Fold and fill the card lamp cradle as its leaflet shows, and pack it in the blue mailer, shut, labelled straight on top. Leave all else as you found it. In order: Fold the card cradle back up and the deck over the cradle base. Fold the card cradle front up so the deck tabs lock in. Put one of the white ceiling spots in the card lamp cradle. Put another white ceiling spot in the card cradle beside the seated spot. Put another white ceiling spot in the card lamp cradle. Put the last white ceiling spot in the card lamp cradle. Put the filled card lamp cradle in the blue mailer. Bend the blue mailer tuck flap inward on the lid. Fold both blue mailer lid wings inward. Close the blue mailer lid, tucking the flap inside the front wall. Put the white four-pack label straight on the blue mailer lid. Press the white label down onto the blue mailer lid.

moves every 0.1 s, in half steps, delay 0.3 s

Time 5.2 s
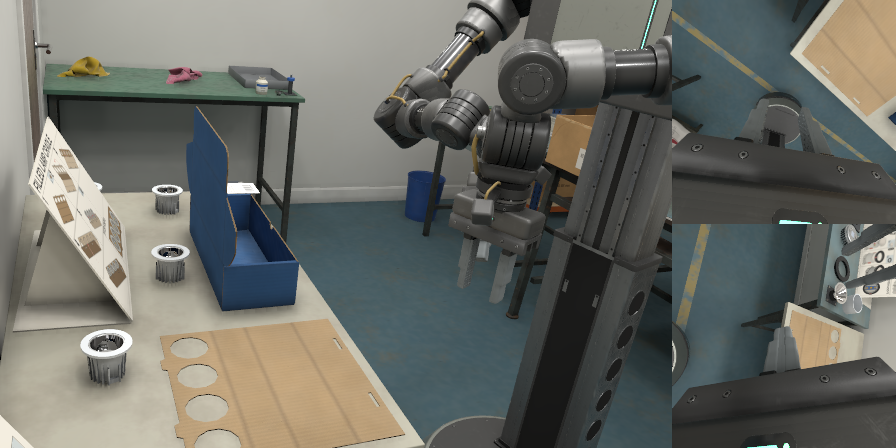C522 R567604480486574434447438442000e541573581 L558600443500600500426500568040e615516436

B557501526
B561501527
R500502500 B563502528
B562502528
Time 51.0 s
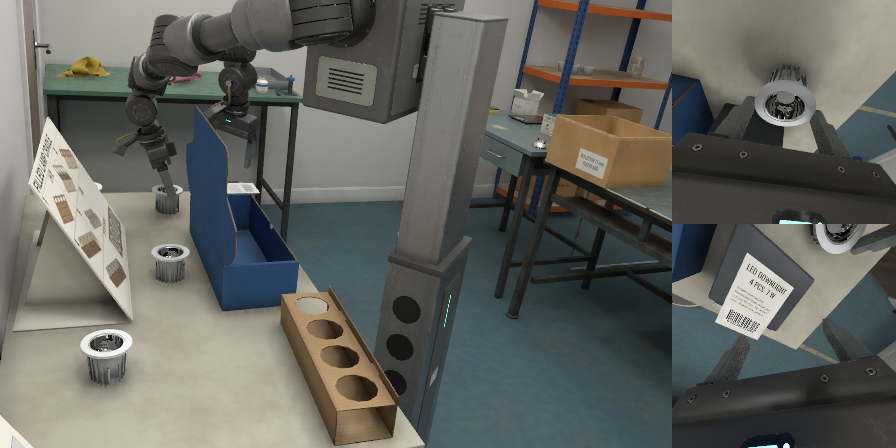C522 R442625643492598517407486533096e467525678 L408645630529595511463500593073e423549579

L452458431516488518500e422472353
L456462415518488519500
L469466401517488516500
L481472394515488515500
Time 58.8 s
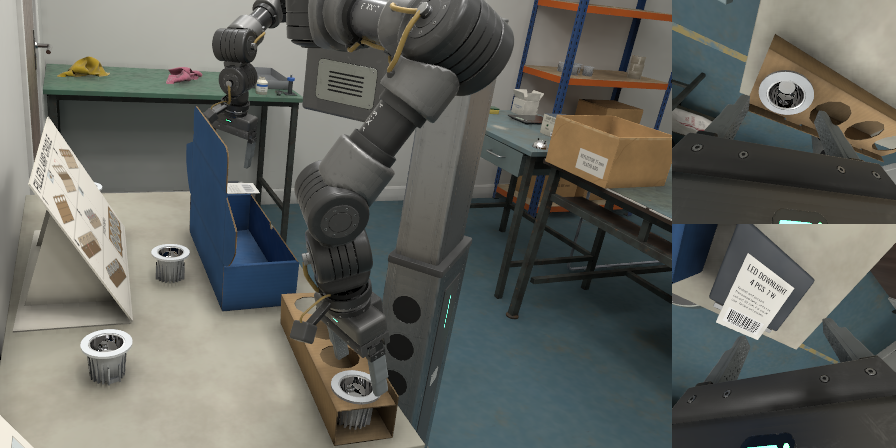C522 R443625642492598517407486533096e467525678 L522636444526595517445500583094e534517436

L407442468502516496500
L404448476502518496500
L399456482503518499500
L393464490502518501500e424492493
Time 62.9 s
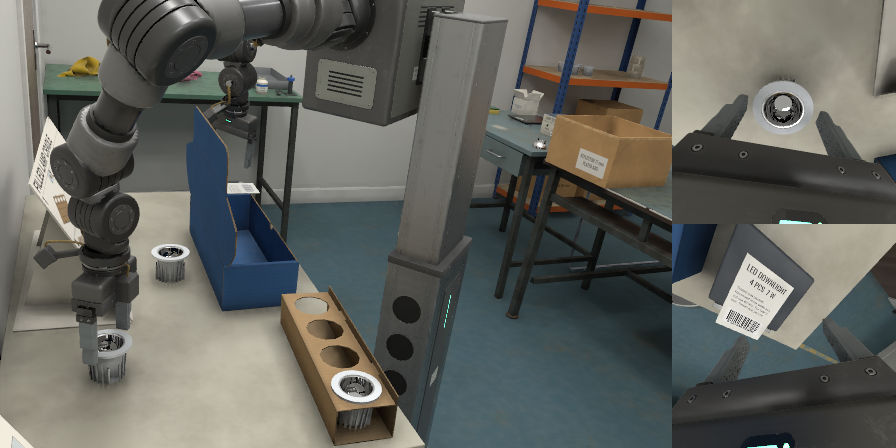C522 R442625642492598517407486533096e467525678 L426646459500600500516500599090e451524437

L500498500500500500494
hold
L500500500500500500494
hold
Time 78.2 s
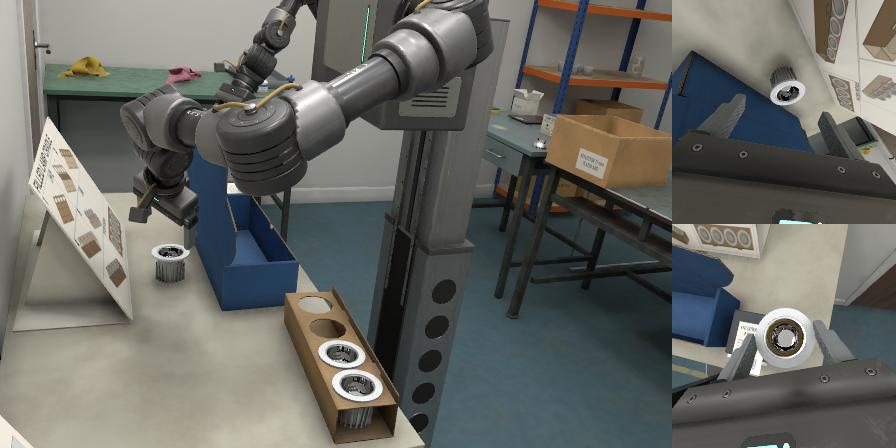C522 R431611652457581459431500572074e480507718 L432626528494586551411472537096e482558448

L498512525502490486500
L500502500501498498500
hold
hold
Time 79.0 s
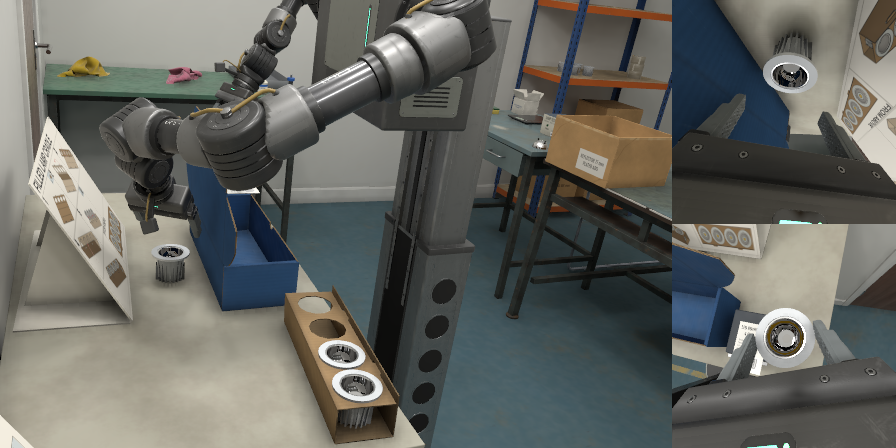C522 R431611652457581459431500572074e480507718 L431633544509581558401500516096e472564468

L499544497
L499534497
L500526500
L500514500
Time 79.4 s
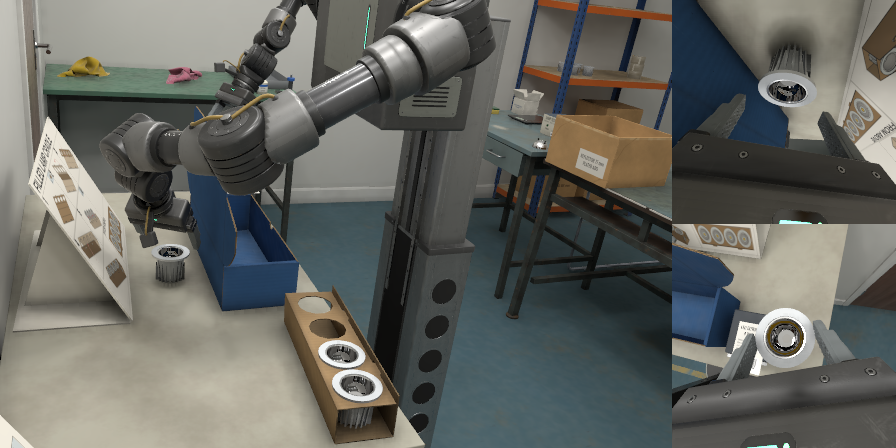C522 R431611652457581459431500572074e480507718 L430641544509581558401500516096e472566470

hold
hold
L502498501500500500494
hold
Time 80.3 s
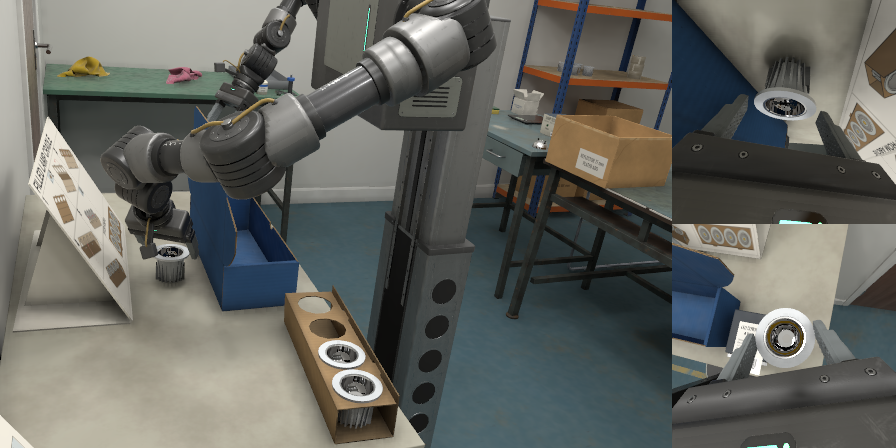C522 R431611652457581459431500572074e480507718 L430645544509581558401500516090e472569472

L500500500500500500494
hold
L501500498500500500494
hold
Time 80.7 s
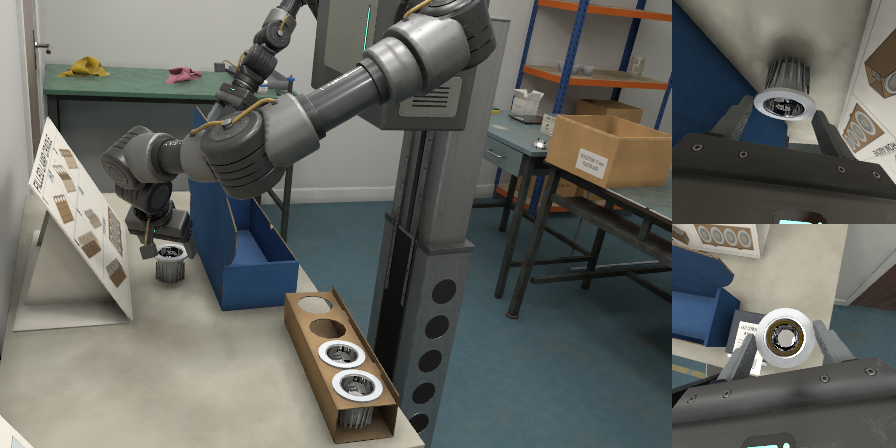C522 R431611652457581459431500572074e480507718 L430645544509581558401500516078e472569472

hold
L500500500
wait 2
L500470500
L501442494501500503500
L502432460499502513500
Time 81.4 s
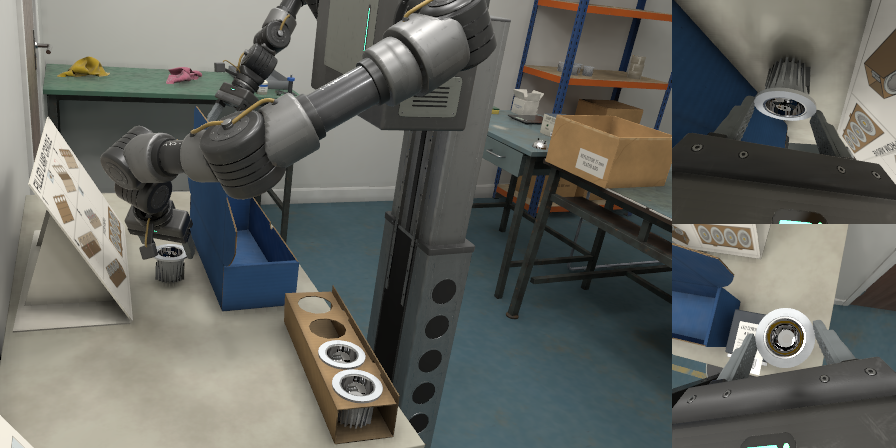C522 R431611652457581459431500572074e480507718 L430645544509581558401500516073e472569472

L509442423499506522500
L513448401501508529500
L515448400500510530500
L520450400500510530500
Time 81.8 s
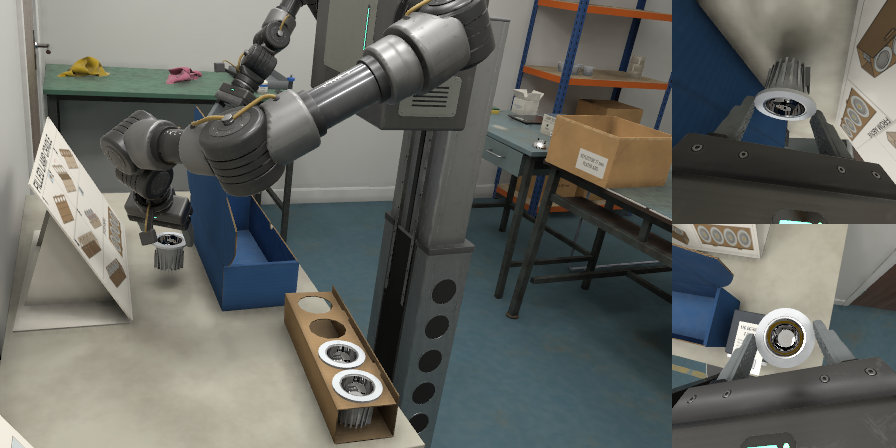C522 R431611653458580459431500572074e480507718 L430637541506582557401496516073e474566466

L524452404498510530500
L533456403499508528500
L540458408498508525500
L551466409498508519500e592466424
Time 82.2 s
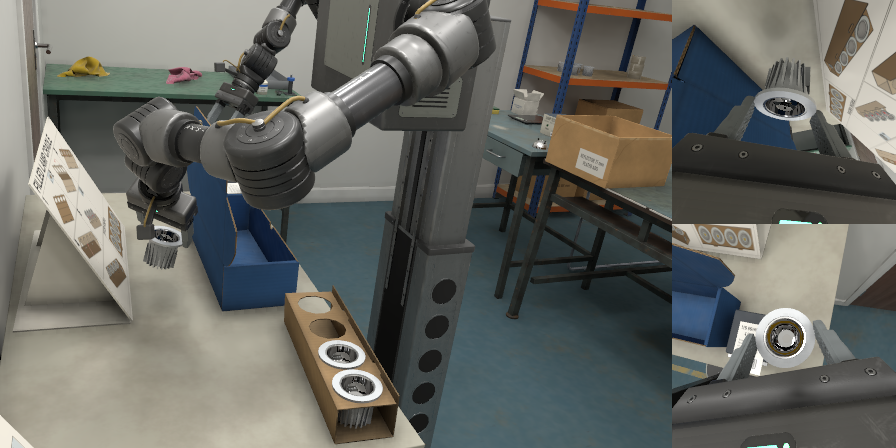C522 R431611652457581459430500572074e480507718 L433626521493582557405476522073e486561445

L559470410499508517500
L571478417500506511500
L580484426500506504500
L590494434500504496500
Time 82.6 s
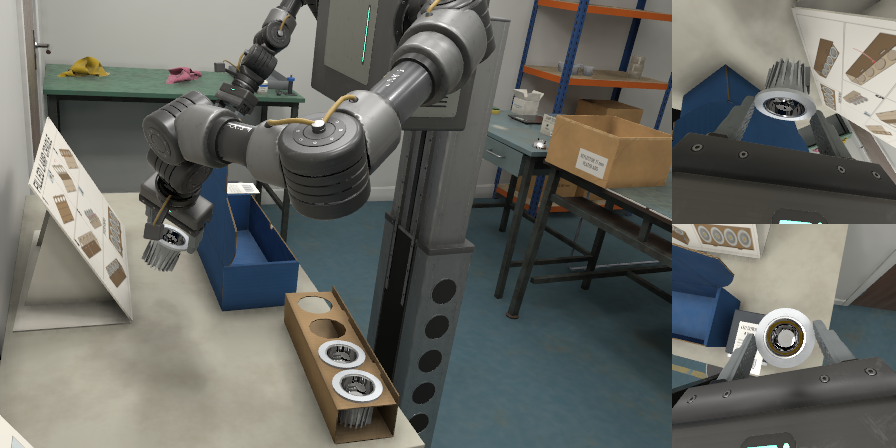C522 R431611652457580459430500572074e481507718 L441618502481581556413460528073e504555428

L597500442498504488500
L605508454498504484500
L609514465500504480500
L614520480500502474500
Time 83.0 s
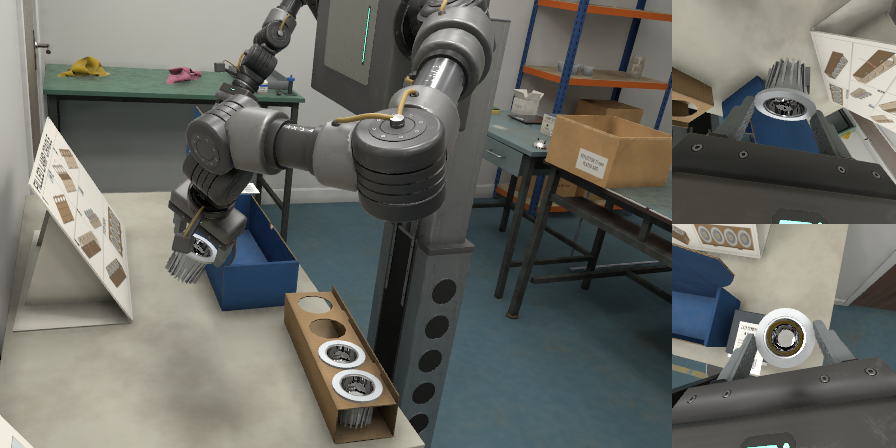C522 R431611652457580459430500572074e481507718 L457614487480580556415457531073e524549418

L616522489500502470500
L617526503499502467500
L614528515497502466500
L613532525498502464500e513508501
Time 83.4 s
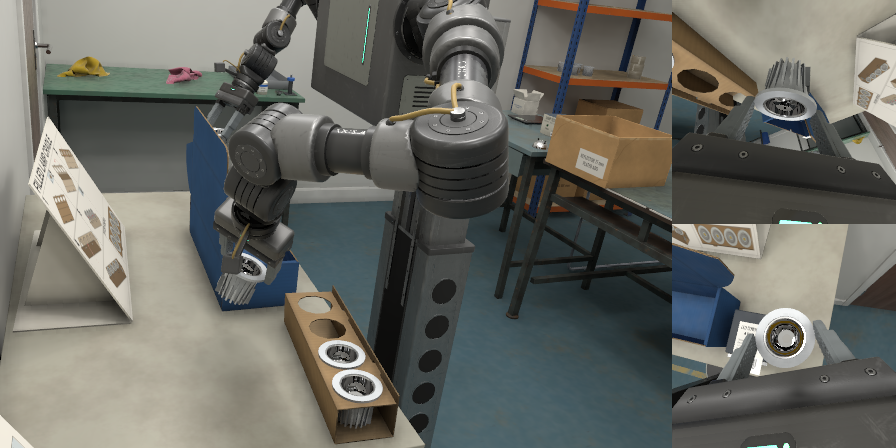C522 R431611652457581459431500572074e481507718 L479617479492582556411469533073e538545414

L604530528497500466500e507512503
L567520521499500478500e501510503
hold
hold
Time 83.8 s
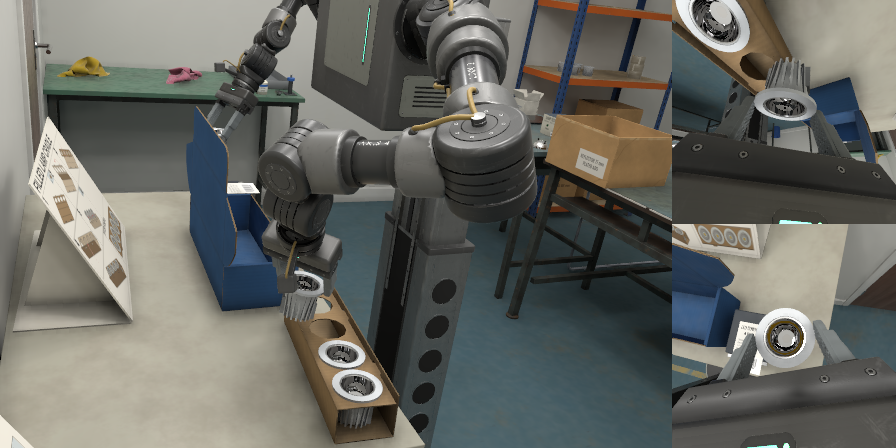C522 R431611652457581459431500572074e481507718 L502623482512582555407490535073e544546414

L498498499
hold
L500514500
L502540501
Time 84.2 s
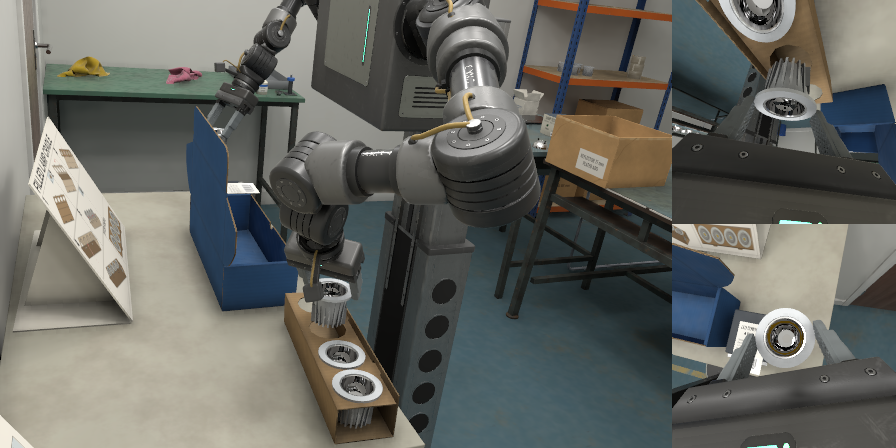C522 R431611652457580459431500572074e481507718 L511625484520581555406500535073e544547414

L503560503
L503566503
L501558503
L502544501
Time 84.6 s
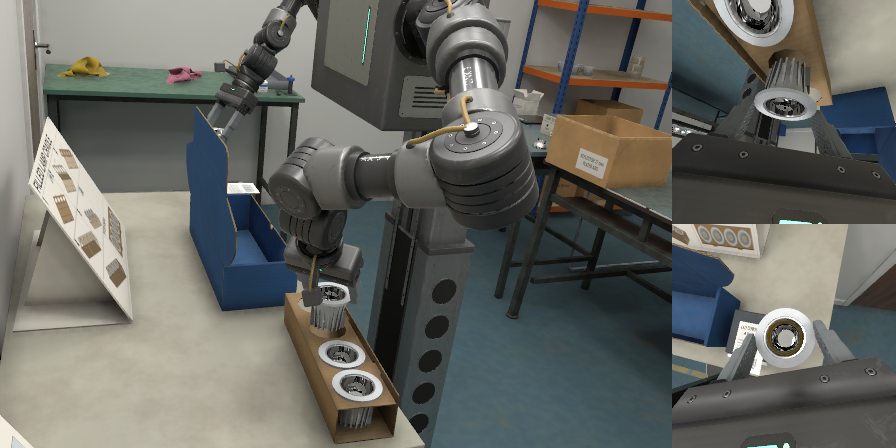C522 R431611652457580459431500572074e481507718 L511628484520581555406500535073e544549415

L502526501500500500511
L502512501
hold
hold
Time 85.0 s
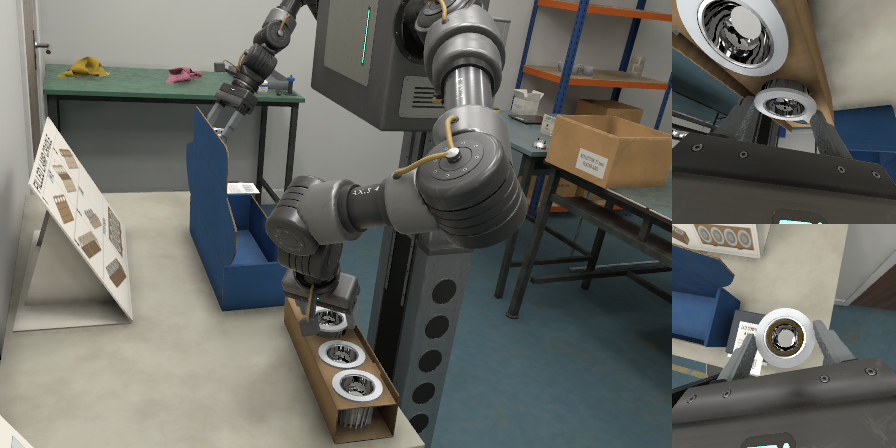C522 R431611652457581459431500572074e481507718 L511640485520581555406500535073e542555417

hold
hold
hold
hold
L500474500
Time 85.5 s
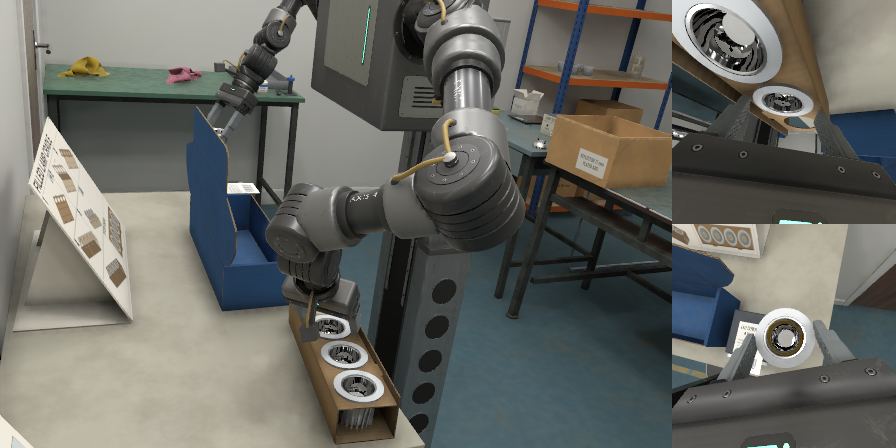C522 R431611652457581459431500572074e481507718 L511642485520581555406500535084e542556417

L495450496497498501526
L475440476493488501500
L453442453488476502500
L437454435484470506500
L428466425479468513500
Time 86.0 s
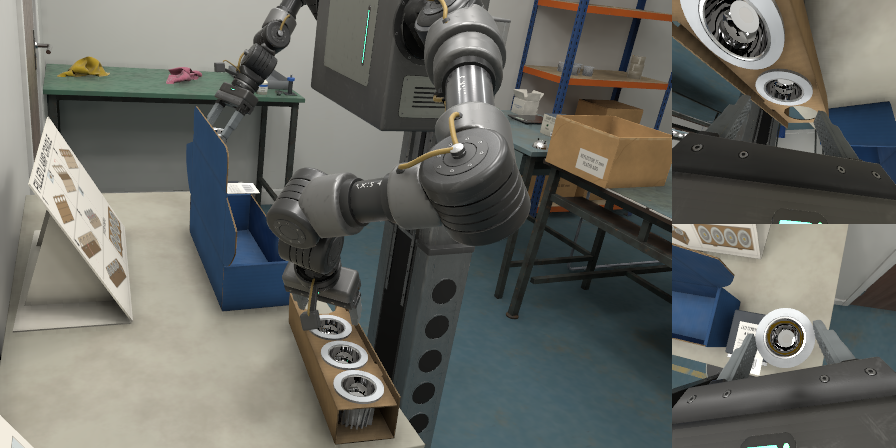C522 R431611652457581459431500572074e481507718 L511635484519582554406500533086e543553416

L422476423473470517500
L421482422470472520500
L421486422466474522500
L417486420465474526500e497482497
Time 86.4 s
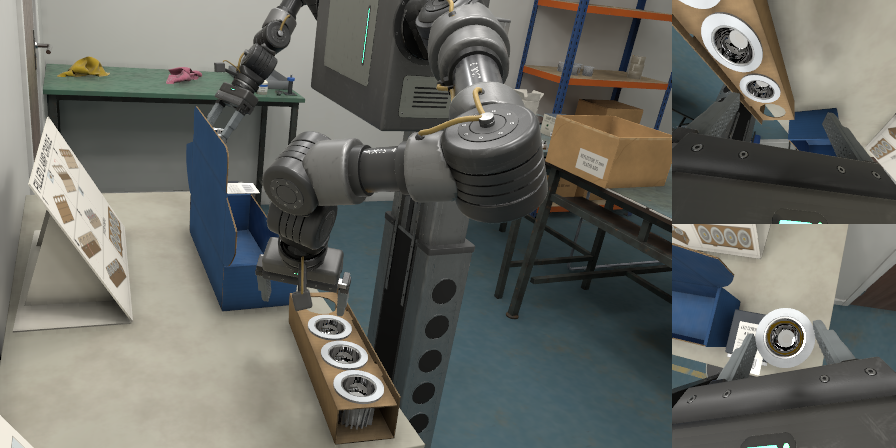C522 R431611652457581459431500572074e481507718 L498627471504589546401497514110e546545414

L416488422466474529500
L421490426470476528500
L449494452480484520500
hold
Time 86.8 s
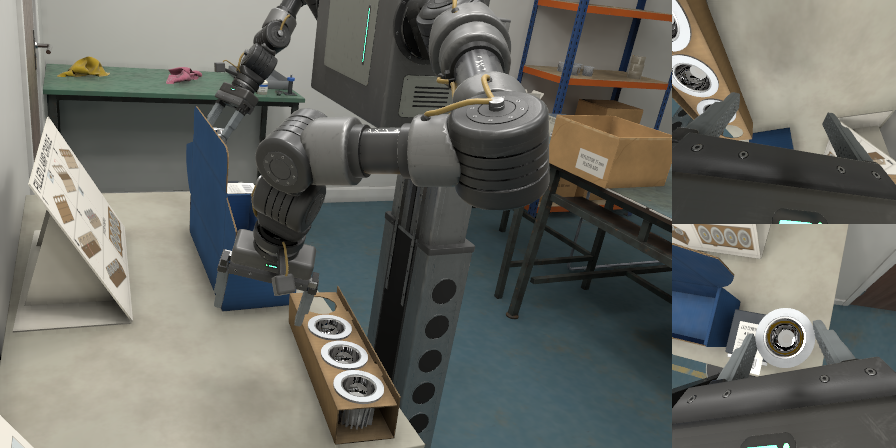C522 R431611652457581459431500572074e481507718 L481623455482596524402482497110e546542413

hold
hold
hold
L500500500
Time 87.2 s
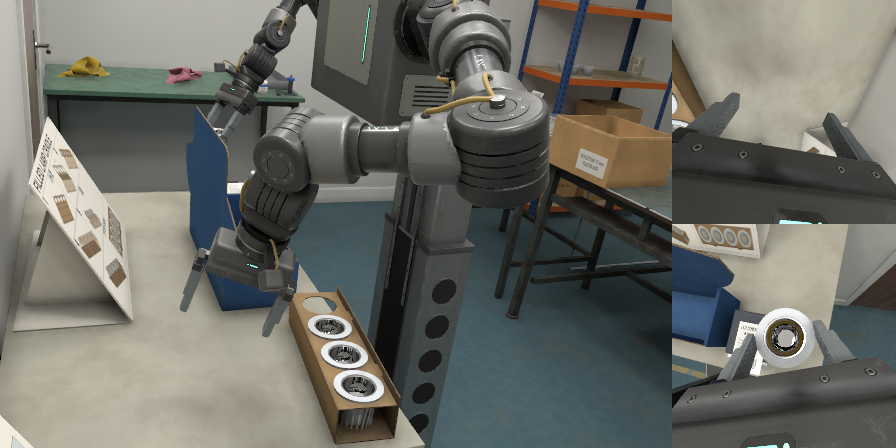C522 R431611652457581459431500572074e480507718 L472622447470595511405471491110e546541413

B497500504
B490500514
B479499530
L509498500 B468499546
R509496500 B458498557
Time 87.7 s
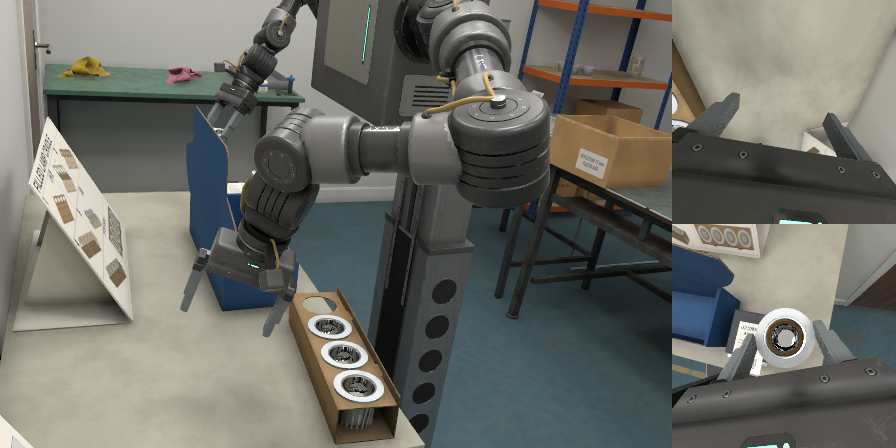C522 R431611652458581459430500572074e480507718 L473622447470595510405471491110e547541413

B453497564
R502498501 B449497570
R497500501 B449497569
B451497566
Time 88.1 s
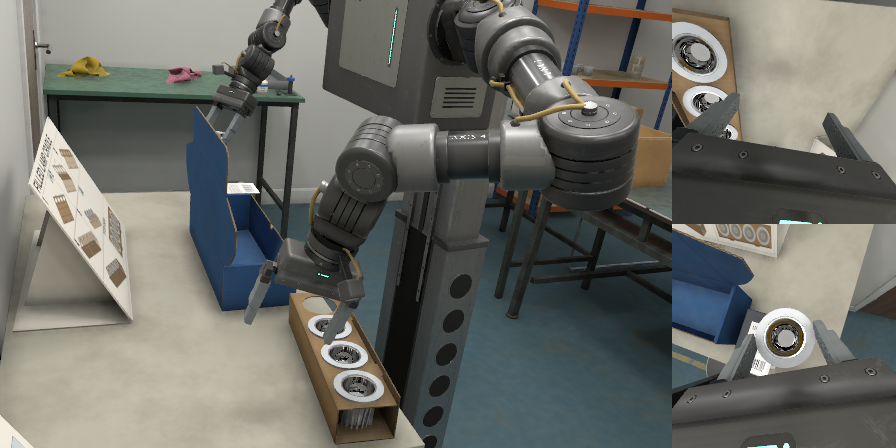C522 R433611644463581454422500563074e474507715 L501623445469595507407471479110e578541421

B457497560
B464498549
B473499535
R496502498 B484499520
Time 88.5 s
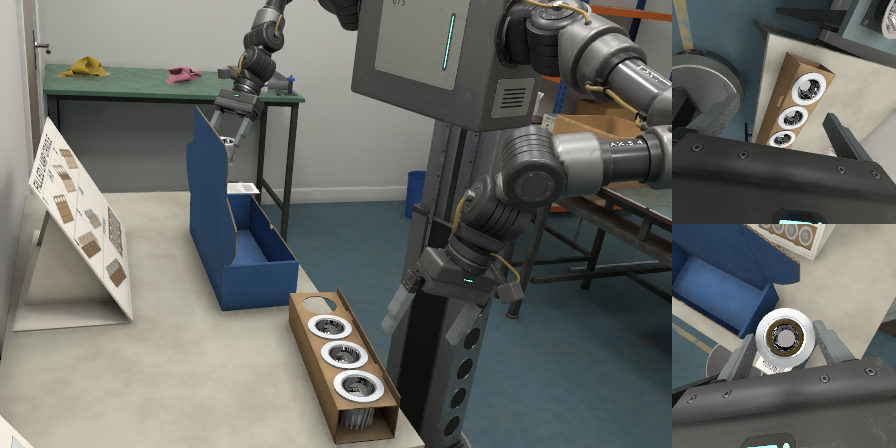C522 R440611630474580447411500545074e465507709 L548622451468595500413471460110e629541443

R496502500
L491502496
R496502498 L493502497
hold
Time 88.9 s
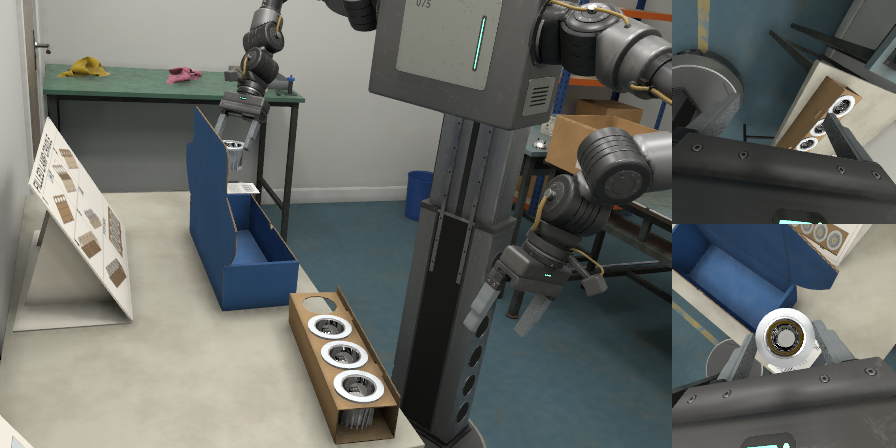C522 R446611625479580444406500534074e460507705 L573622458468595496419470450110e654541460

hold
hold
hold
hold
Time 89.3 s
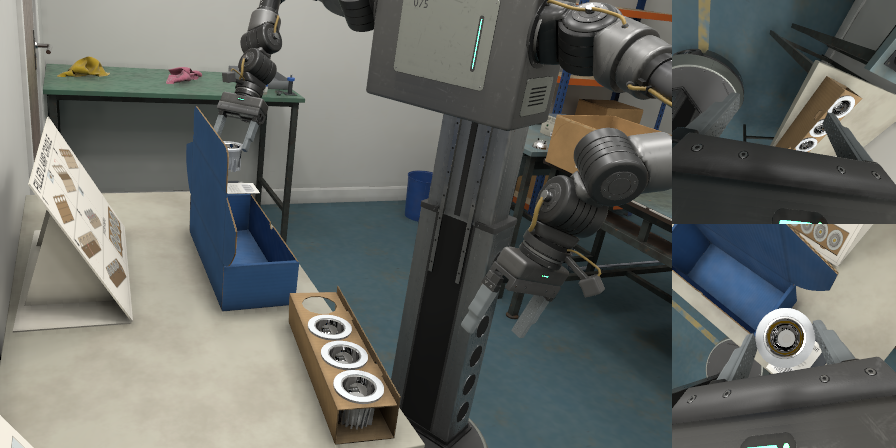C522 R445611624480581444406500534074e461507705 L572623458468595496418471450110e653541459

R477504477477494503500
R462506457456486507500
R469508441448484508500
R491508431451486507500
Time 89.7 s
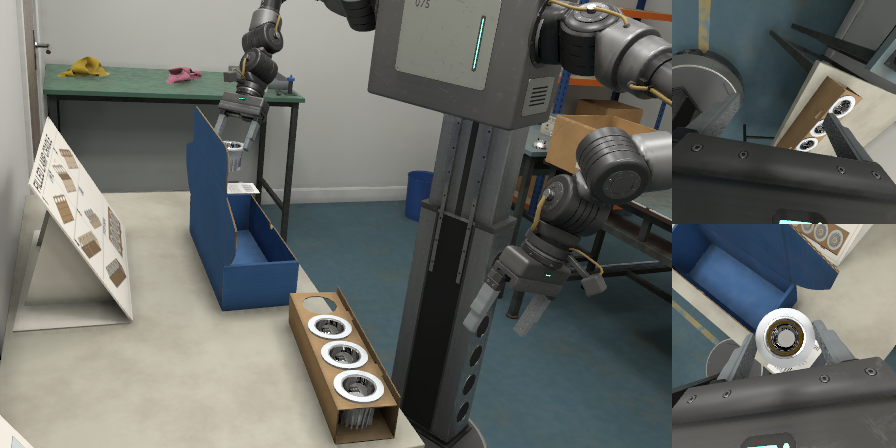C522 R445611625480580444406500534074e461507705 L572622458468595496418471450110e653541459

R515512411456488507500
R533512399458490506500
R547512392465492505500e442604418
R552510396471496502500
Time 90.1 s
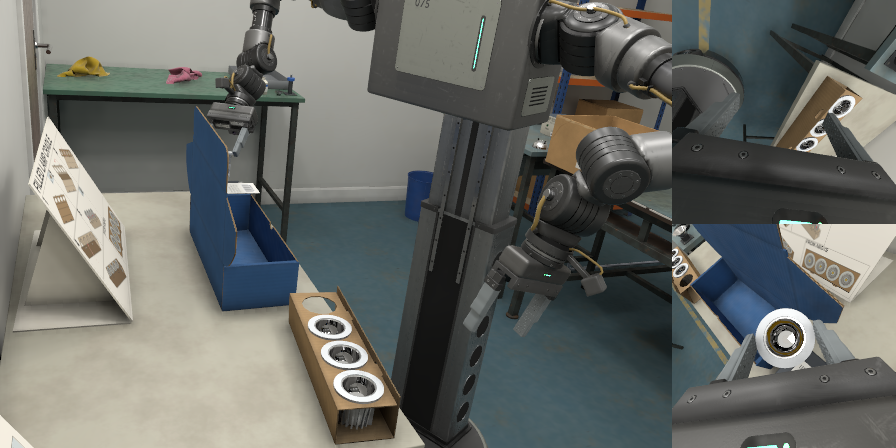C522 R440613614483558420403506524073e453517700 L572622458468595496418471450110e653541459

R559510395475498502500
R558504397480498502500
R555502398486500503500
R555502398488500502500e493586425
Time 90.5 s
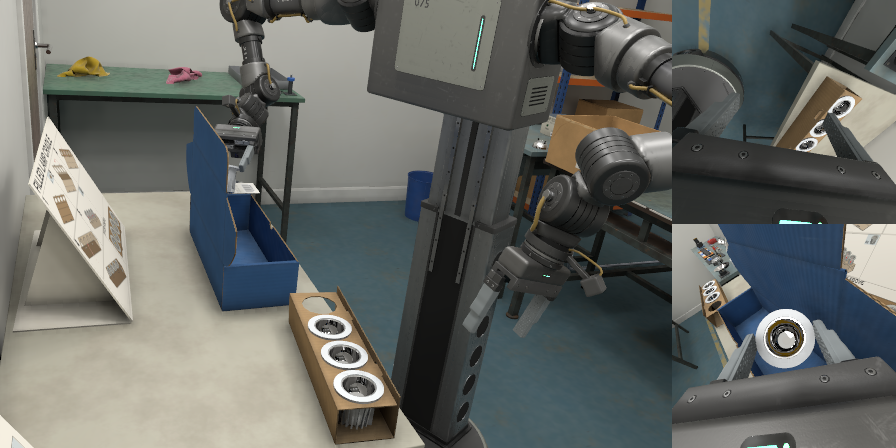C522 R448615593487537408402508517073e441536685 L572622458468595496418471450110e653541459

R556500396493502501500e496582420
R556498400496502500500e501576418
R556496402500504500500
R554498401502504501500
